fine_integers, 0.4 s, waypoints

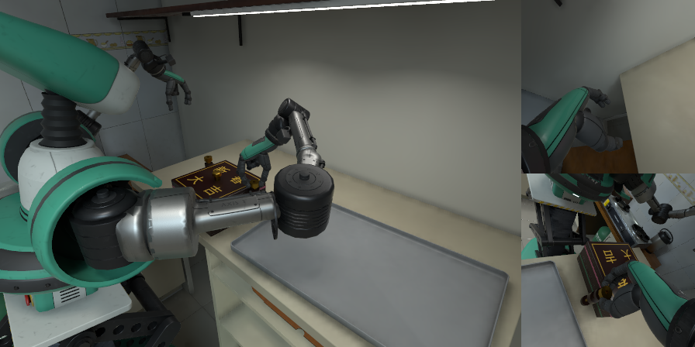R 469 -81 122, -1 0 -100, -63 77 0, 19, tips 15 30 124, 24 64 125, 7 64 125, -10 43 56, -22 42 51. L 523 397 255, 1 0 -100, -96 -28 -1, 73, tips 15 -5 125, 23 -92 126, 6 -92 125, -10 -40 66, -22 -39 60. Base. Camera -15 -643 529, 60 66 -46, 73 -68 -3
46876,-8073,12242,10532,-29550,-40,1896,1507,2998,12393,2394,6402,12545,660,6386,12481,-1019,4348,5583,-2214,4194,5104,52275,39669,25548,-25149,18770,-171,7274,1491,-452,12456,2324,-9208,12577,623,-9243,12528,-994,-3998,6648,-2162,-3886,5973,0,0,0

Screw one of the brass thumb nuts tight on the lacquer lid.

46928,-8113,12046,10536,-29631,115,417,1696,5004,11738,2193,5311,12219,626,5403,12097,-1029,4373,5557,-2176,4198,5118,50297,29329,22480,-28009,14267,-44,3916,1488,-2166,12454,2320,-7529,12561,621,-7237,12532,-997,-4007,6641,-2144,-3883,5958,0,12,0
